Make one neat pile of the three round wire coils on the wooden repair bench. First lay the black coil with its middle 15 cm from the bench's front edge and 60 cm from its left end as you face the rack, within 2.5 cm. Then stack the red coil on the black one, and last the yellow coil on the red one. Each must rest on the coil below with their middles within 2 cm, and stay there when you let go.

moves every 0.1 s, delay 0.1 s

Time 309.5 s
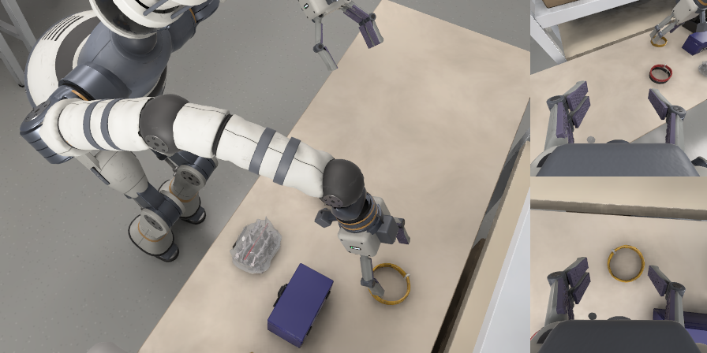C558 R554699328547586480454505411094e464647365 L543669428549558435418507444094e516663527

R506507491
R503504497500501499500
hold
R500500500
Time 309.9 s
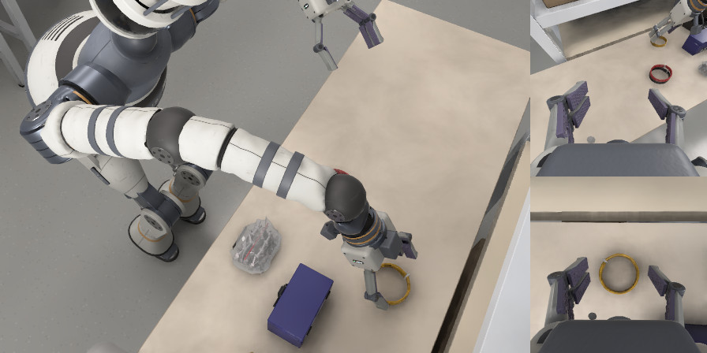C558 R556701325549585479452505412094e465650364 L543669428549558435418507444094e516663526

hold
R500502500
R501507499
R502512498
R503514498
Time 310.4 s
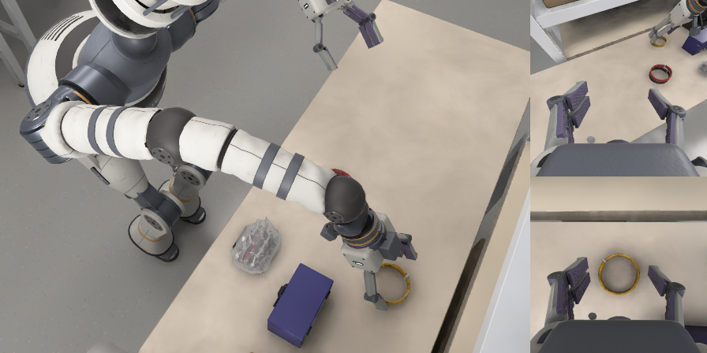C558 R556703325549585479452505412094e466651364 L543669428549558435418507444094e516663526

R503511499
R502507499
R501504499
hold
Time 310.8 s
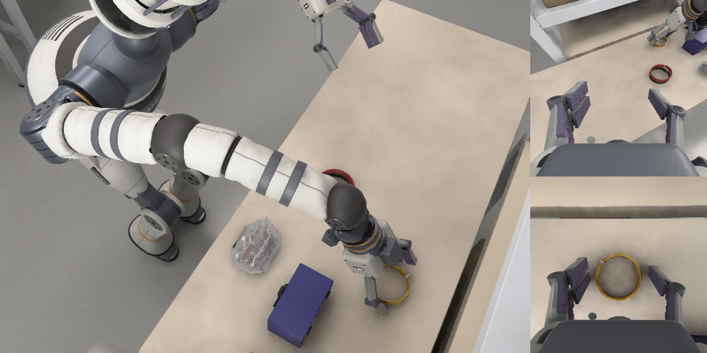C558 R557707324549585479452505412094e467654363 L543669428549558435418507444094e516663526

hold
hold
R500500500500500500471
hold
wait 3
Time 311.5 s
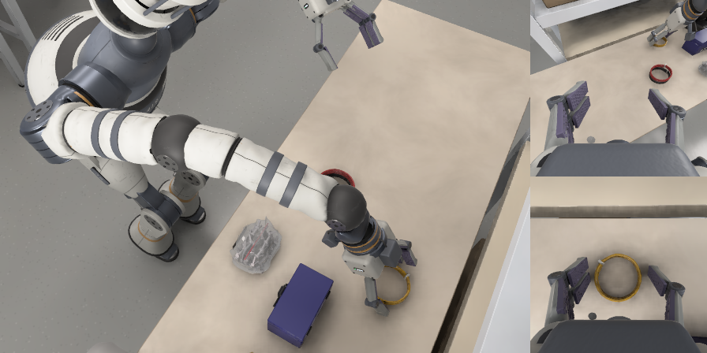C558 R557706325549585479452506412075e467654363 L543669428549558435418507444094e516663526

hold
hold
hold
R500497500
R498490501
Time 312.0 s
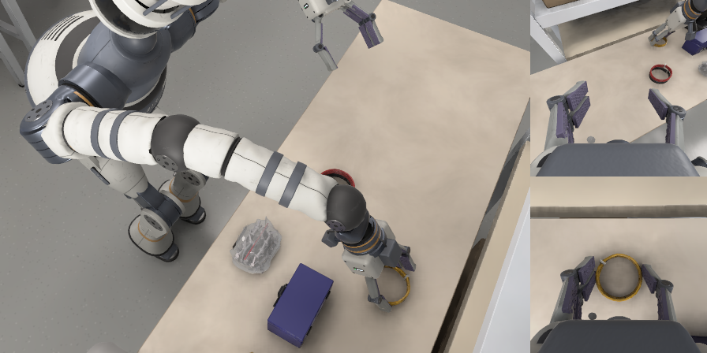C558 R557706324549585479452506412075e467654363 L543669428549558435418507444094e516663526

R497483502
R496480502
R497484501
hold
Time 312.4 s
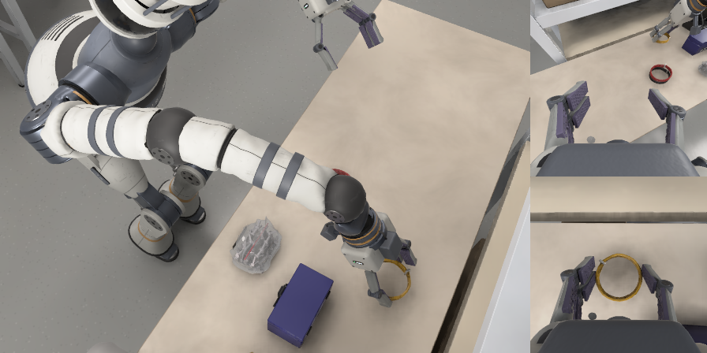C558 R555700325549585479452505412075e465650364 L543669428549558435418507444094e516663526

R500498500
hold
hold
R496494506
R493489515499498500500
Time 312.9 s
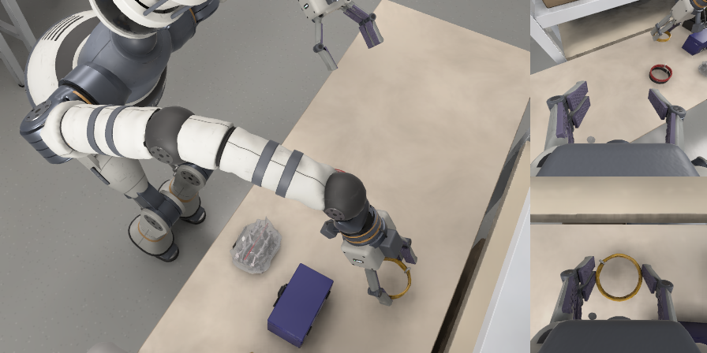C558 R555699325549585479452505412074e465648364 L543669428549558435418507444094e516663526

R487483529498496501500
R482485539499495502500e480460521
R482492535500495503500e478471499
R488494526499495502500e478485478
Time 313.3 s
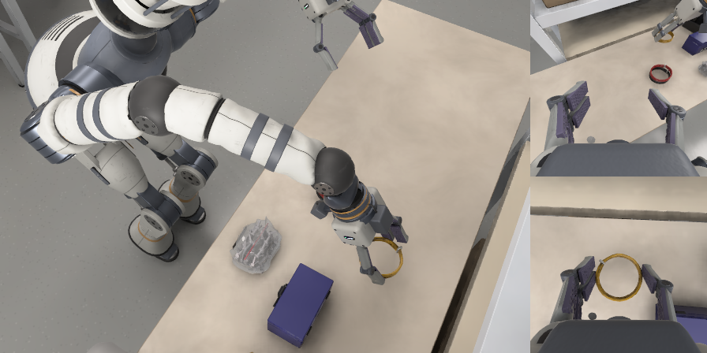C558 R550693337549585479457503410074e457634370 L543669428549558435418507444094e516663526

R494494518499496500500e483494473
R495493517500497500500e487497480
R494496518500497500500e490499483
R494497518499496501500e491500486
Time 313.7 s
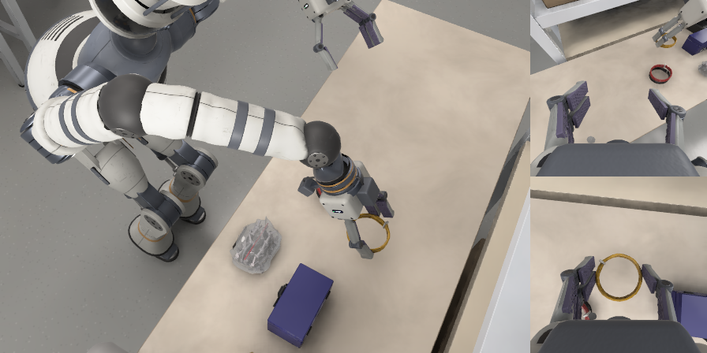C558 R546691345549585481461501408074e451632361 L543669428549558435418507444094e516663527

R490498528499495501500e489499485
R485498543498492501500e488498486
R482500553498491501500e490497490
R482503554498492502500e495499495
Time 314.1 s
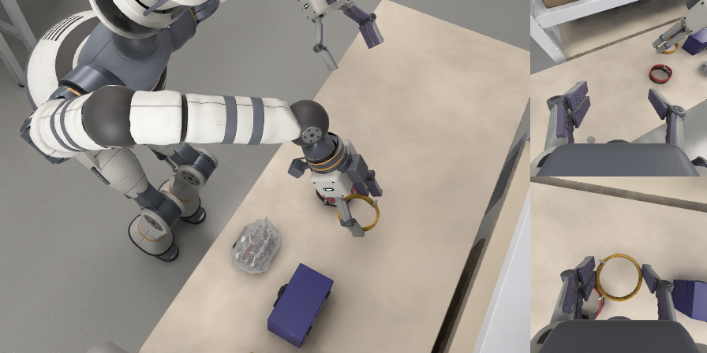C558 R541690361550585483470498404074e447631357 L543669428549558435418507444094e516663526

R487508544499494502500e501502498
R493513529499496501500e505506498
R497511515e505506497
hold
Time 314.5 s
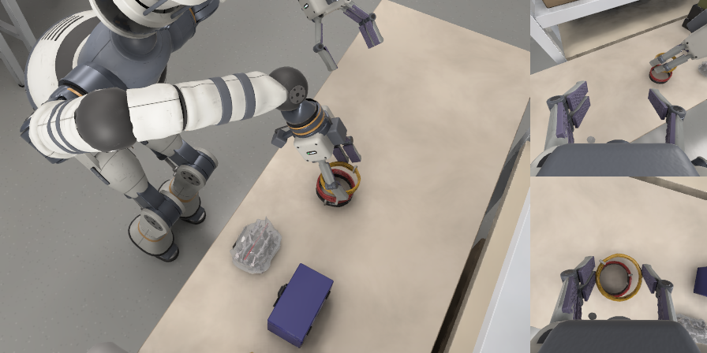C558 R537694374550585484476496403074e448632356 L543669428549558435418507444094e516663526

hold
R500501500
hold
hold
R500504500
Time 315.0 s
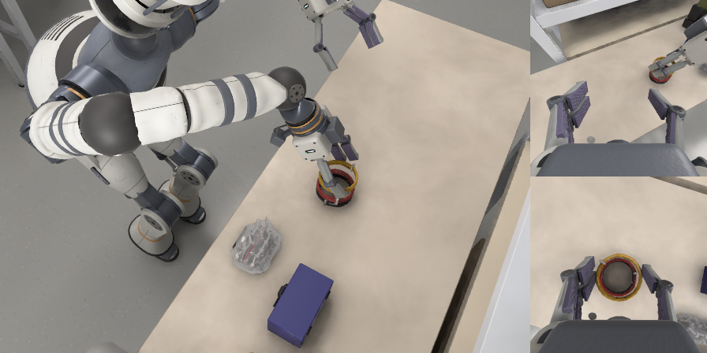C558 R537694375550585484476496403074e448632356 L543669428549558435418507444094e516663527

R500509500500500501500e503506496
R500511500e505509494
R500509499e504509494
R500507499e503507495
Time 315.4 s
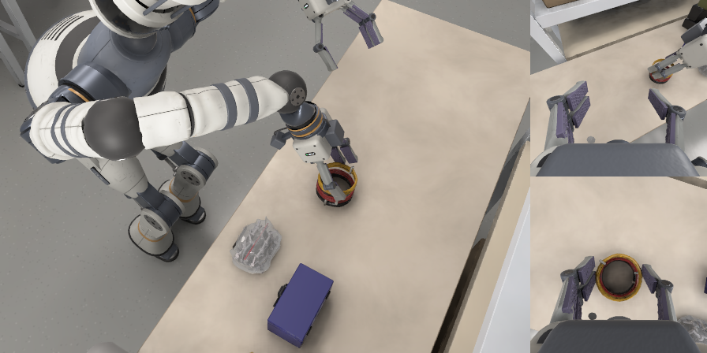C558 R537698375549585484476496403074e449635354 L543669428549558435418507444094e516663527

R500505500500500500519e502506496
Re502504497
hold
R500502500500500500500
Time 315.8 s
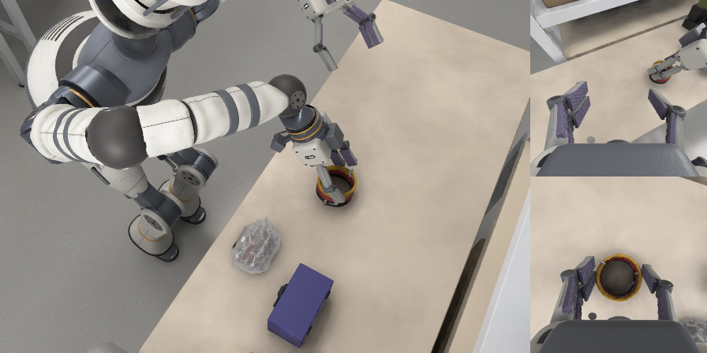C558 R537699374550585484476495403074e450636353 L543669428549558435418507444094e516663526

hold
hold
hold
hold
R498493501500500500526e499501497
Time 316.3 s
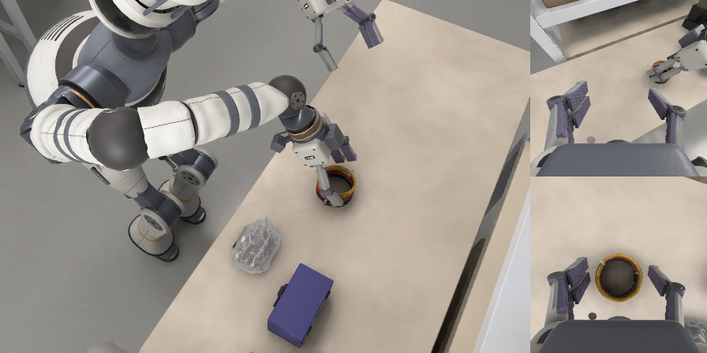C558 R537699374550585484476495403094e450637353 L543669428549558435418507444094e516663526

R496484501e497502494
R492470502e494503490
R488460503e493504488
R484454502e494505488
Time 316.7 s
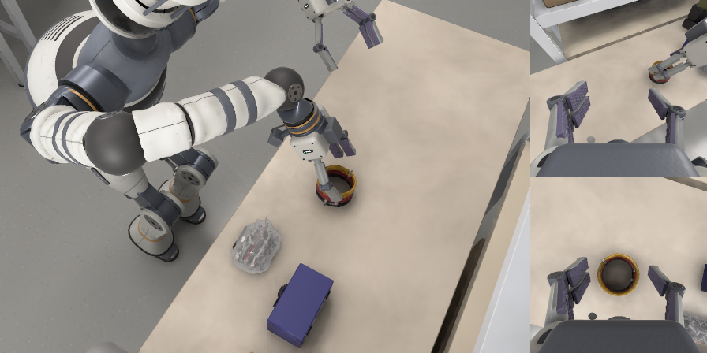C558 R534691375550585484476496403099e447637349 L543669428549558435418507444094e516663527

R484455501e495505490
R487465500e498504494
R492476499e501505496
R497488500e503504499
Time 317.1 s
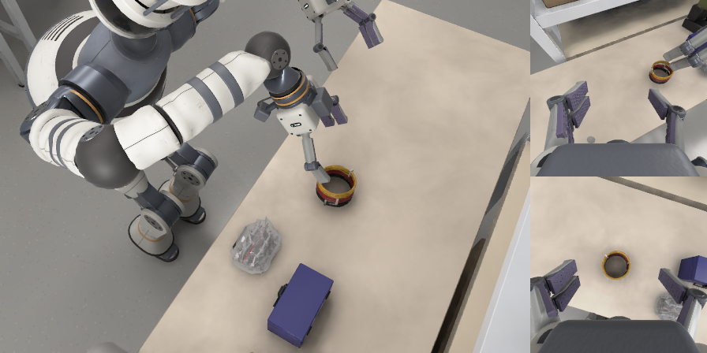C558 R528674375550585484477496403120e446639346 L543669428549558435418507444094e516663527

hold
hold
hold
hold
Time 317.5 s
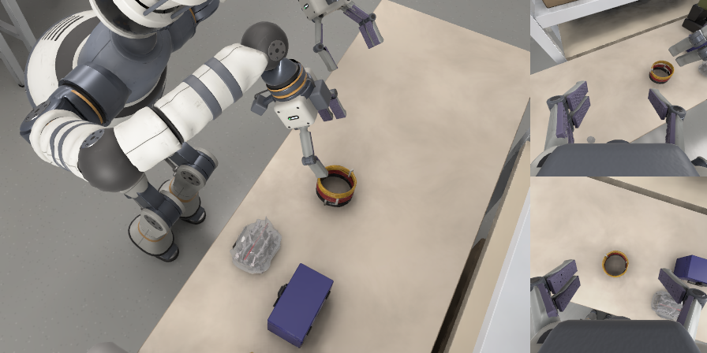C558 R528673375550585484476496403120e447640346 L543669428549558435418507444094e516663526

hold
hold
hold
hold
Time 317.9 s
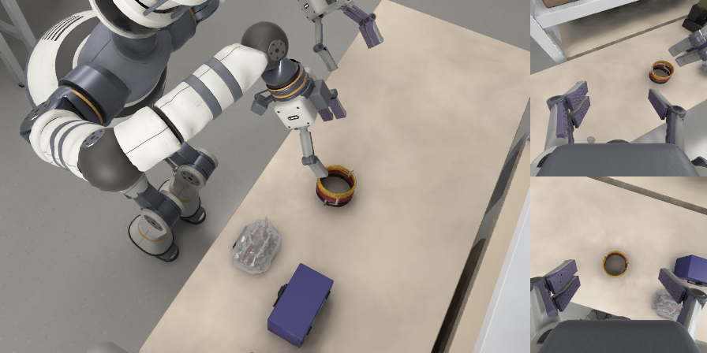C558 R528673375550585484476495403120e447640346 L543669428549558435418507444094e516663526

hold
hold
hold
hold
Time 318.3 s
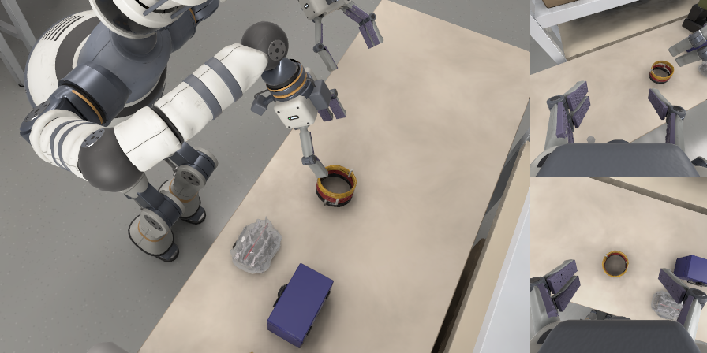C558 R528673375550585484476495403120e447640346 L543669428549558435418507444094e516663526

done
